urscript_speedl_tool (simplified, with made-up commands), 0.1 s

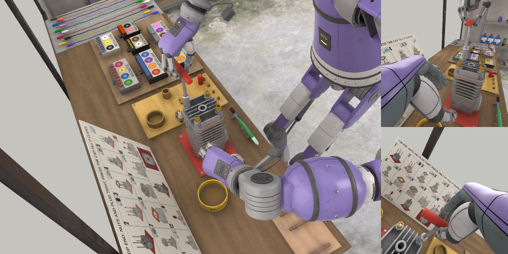R -87 556 593, -2 100 -2, -85 -3 -52, 11, tips 15 32 124, 23 59 125, 6 58 125, -10 40 60. L 14 677 406, 15 78 60, 91 13 -40, 49, tips 15 -15 124, 24 -78 126, 6 -79 125, -10 -41 66. Base. Camera 891, -9 80 59, 99 11 0

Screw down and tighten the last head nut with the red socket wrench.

right: speedl(in_tool([0.012, -0.007, -0.054, 0.00, 0.00, 0.00]), a=5)
right: rq_move(255)
right: set_thumb([0.000, 0.000, 0.000])
right: set_index([0.000, 0.000, 0.000])
right: set_middle([0.000, 0.000, 0.000])
right: set_ring([0.000, 0.010, -0.014])
left: speedl(in_tool([0.000, 0.000, 0.000, 0.00, 0.00, 0.00]), a=5)
left: rq_move(125)
left: set_thumb([0.000, 0.000, 0.000])
left: set_index([0.000, 0.000, 0.000])
left: set_middle([0.000, 0.000, 0.000])
left: set_ring([0.000, 0.000, 0.000])
set_base([0.000, 0.000, 0.00])
